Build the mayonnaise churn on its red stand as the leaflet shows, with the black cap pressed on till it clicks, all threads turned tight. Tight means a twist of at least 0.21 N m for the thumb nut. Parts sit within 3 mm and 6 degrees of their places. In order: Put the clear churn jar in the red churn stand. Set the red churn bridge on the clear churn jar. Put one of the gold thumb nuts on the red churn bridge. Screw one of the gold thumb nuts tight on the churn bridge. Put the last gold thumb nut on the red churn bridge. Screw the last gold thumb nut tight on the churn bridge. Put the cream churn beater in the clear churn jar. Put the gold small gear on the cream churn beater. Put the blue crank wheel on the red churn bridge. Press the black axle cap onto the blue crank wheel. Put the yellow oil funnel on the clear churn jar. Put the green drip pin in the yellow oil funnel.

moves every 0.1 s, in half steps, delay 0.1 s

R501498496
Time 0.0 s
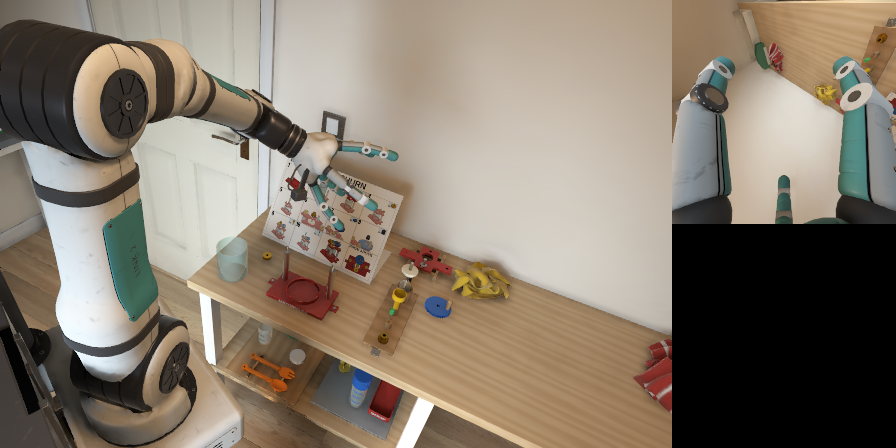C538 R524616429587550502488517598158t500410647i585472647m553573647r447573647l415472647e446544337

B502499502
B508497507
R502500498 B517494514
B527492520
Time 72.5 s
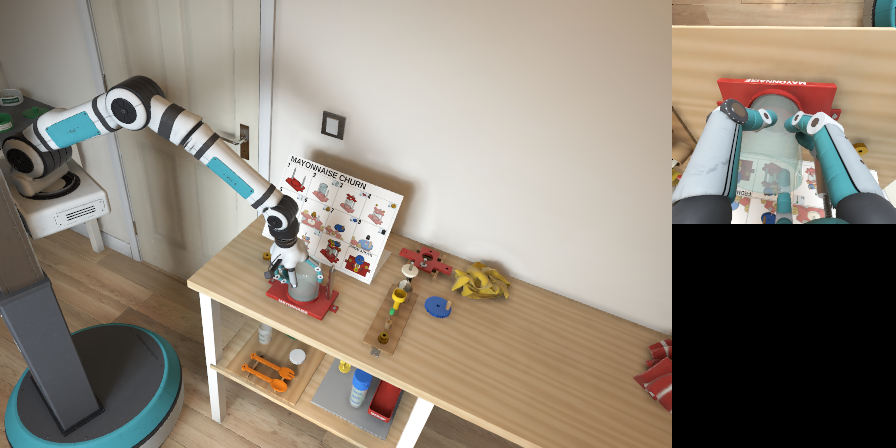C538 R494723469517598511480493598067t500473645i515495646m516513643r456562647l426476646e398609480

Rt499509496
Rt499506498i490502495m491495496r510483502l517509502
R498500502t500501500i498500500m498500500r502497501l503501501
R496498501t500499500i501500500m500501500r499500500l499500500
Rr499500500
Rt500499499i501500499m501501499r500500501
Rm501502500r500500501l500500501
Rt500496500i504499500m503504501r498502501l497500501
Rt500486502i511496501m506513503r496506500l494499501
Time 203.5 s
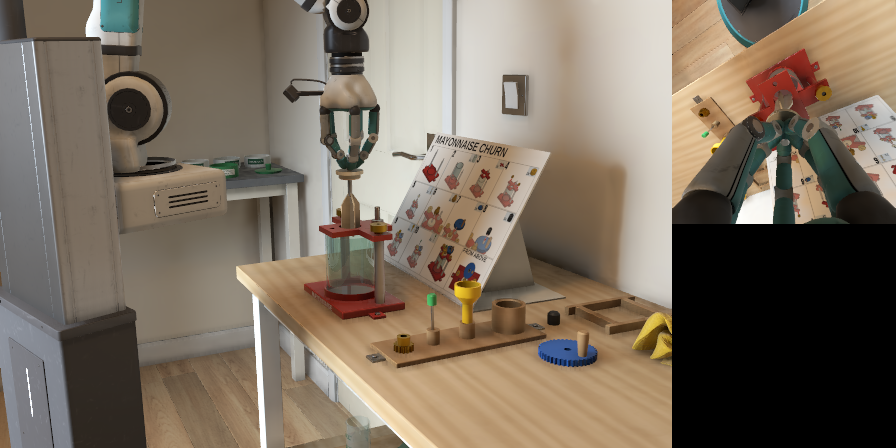C513 R509546579500600502586499551005t500490646i510497647m506509646r494508646l491497647e423430567

R499544498
R500546500
R502544499
R499544498
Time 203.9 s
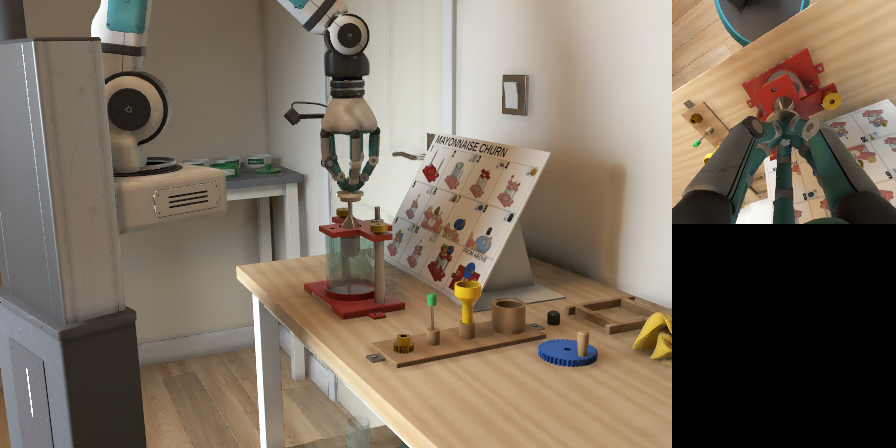C513 R509556579500600502586499551005t500491646i510497647m506509646r494508646l491497647e429430567

R499542498
R499536498
R499528498
R499516498
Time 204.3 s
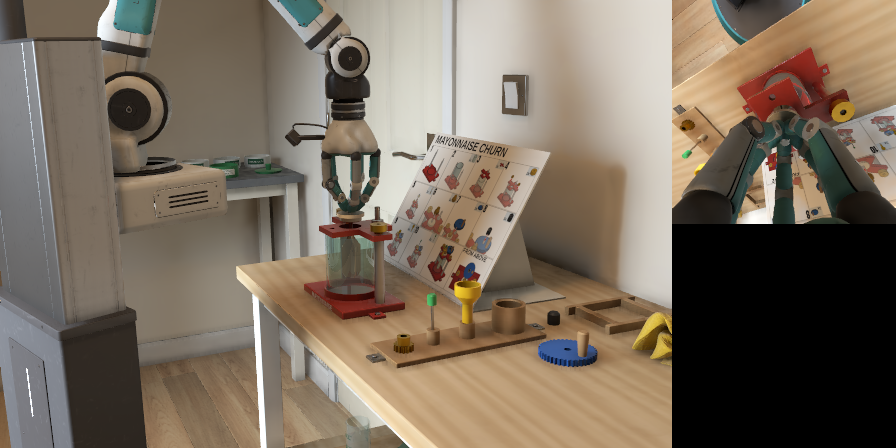C513 R509565579500600502586499551005t500491646i510497647m506509646r494508646l491497647e436431568

hold
hold
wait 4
R498500501
R498502501
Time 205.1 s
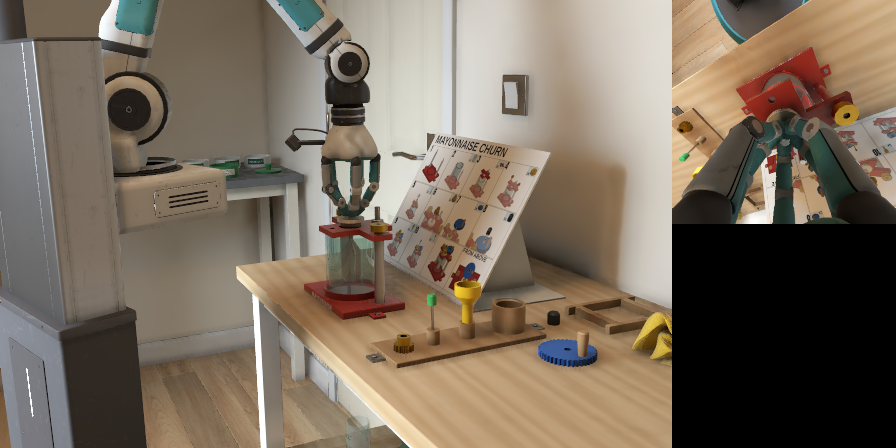C513 R509566579500600502586499551005t500491646i510497647m506509646r494508646l491497647e438431569

R500504500
R499506498
R499508498
R500510500
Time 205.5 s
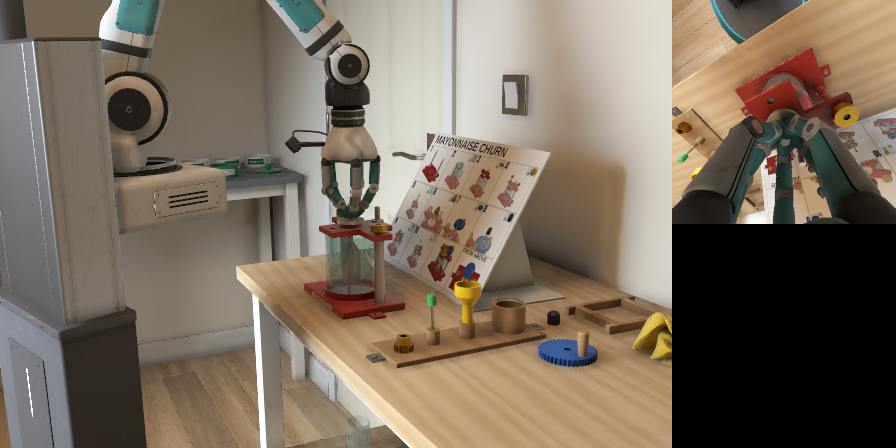C513 R509567579500600502586499551005t500490646i510497647m506509646r494508646l491497647e439431569

R502510499
hold
hold
hold
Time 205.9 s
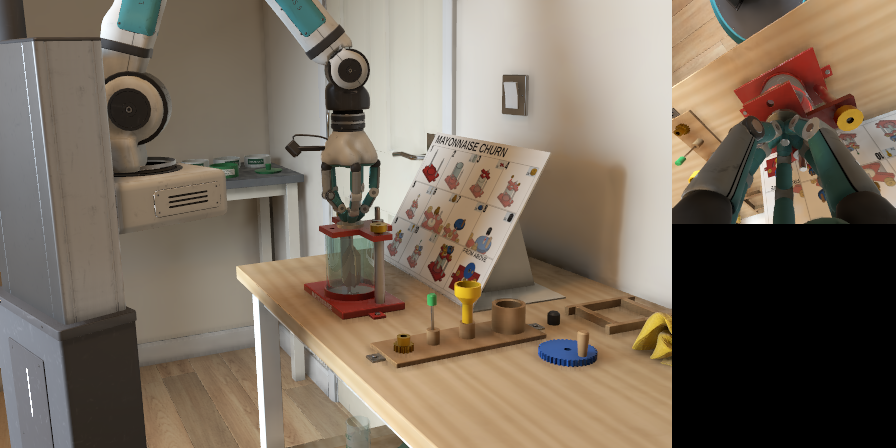C513 R509569579500600502586499551005t500490646i510497647m506509646r494508646l491497647e440432569

Rt500506497i490504494m494491494r506493495l512504492
R499498498t500501500i499500500m499499500r501499500l501500500
Rt500499500i501500500m500501500r500501500l499500500
hold
Rt500499499i500500499m500500499r500500499l500500499
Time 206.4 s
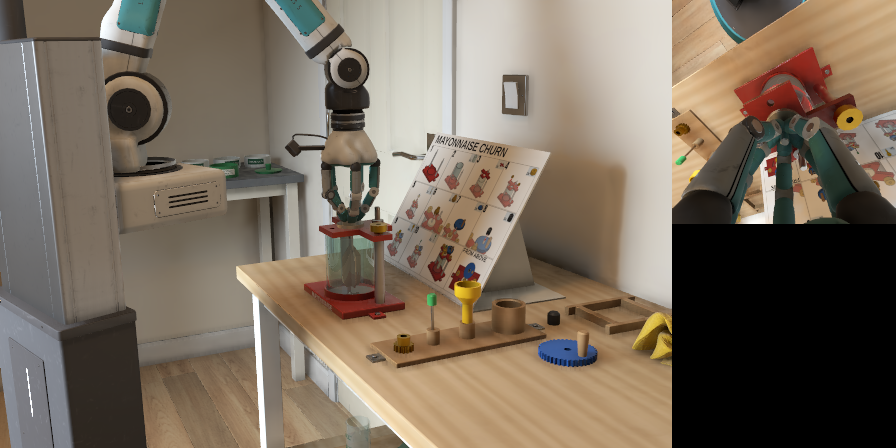C513 R509568579500600502586499551008t500489647i512496648m507510647r493510647l489497648e440432569

Ri501500499m500500499r499501499l499500499
Rt500496499i504499499m503503499r497503499l496499499
Rt500492500i509497499m505507499r495507499l491497499
Ri507498500r496505500l493497499
Rt500496501i504499501m502503501l495498500
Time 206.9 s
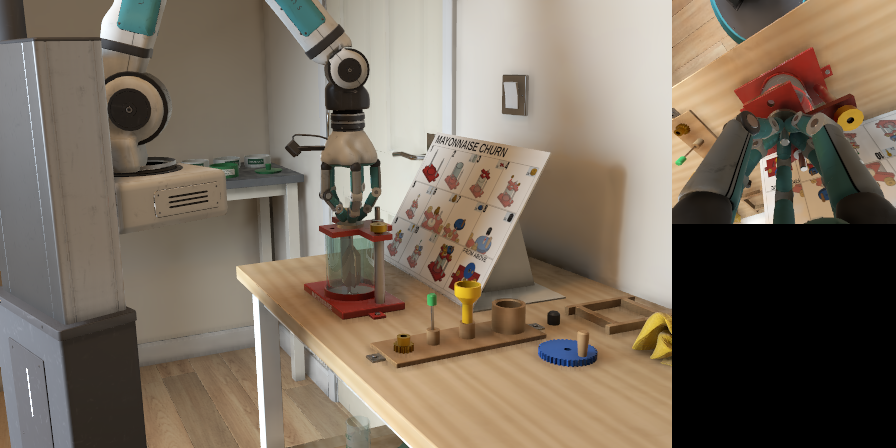C513 R509569579500600502586499551019t500483646i517495646m511514645r490514645l484495646e440432569

Rr499501501
hold
R500496500
R500480500
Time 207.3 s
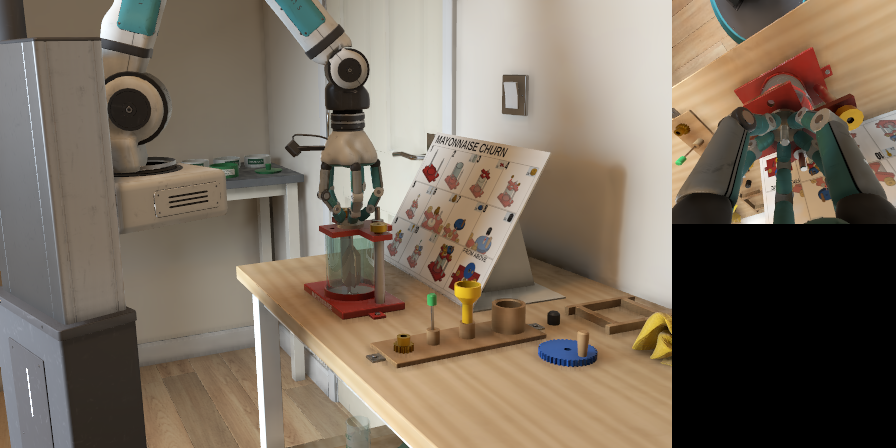C513 R509568579500600502586499551024t500480647i519494647m512516647r488516646l481494646e440432569

R501462497t500498500i501499500m501501500r499501500l498500500
R502450485501502497500t500495500i505498500m503504500r497504500l495499500
R505446466500504493500t500493500i506498500m504505500r496505500l494498500
R514460438500510484500t500495500
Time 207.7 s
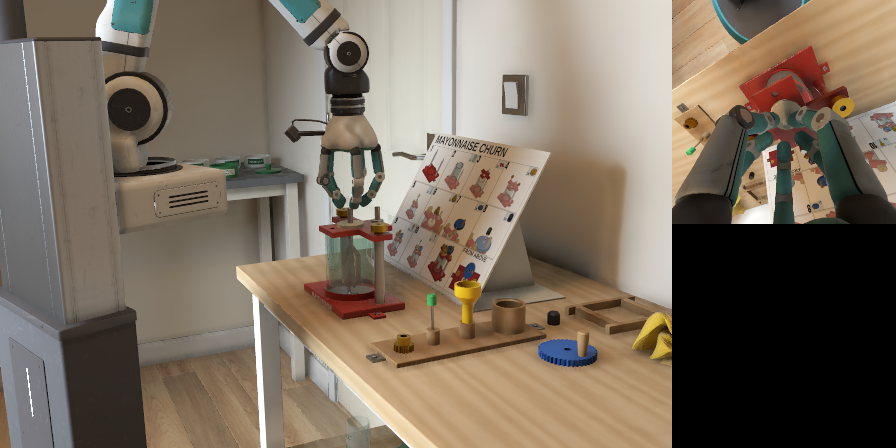C513 R510560577501600502586498550029t500477647i522493647m513518647r487518646l478493646e434431568

R519480413499514472500
R521498400497512464500
R520510399493510462500
R521522400490510469500
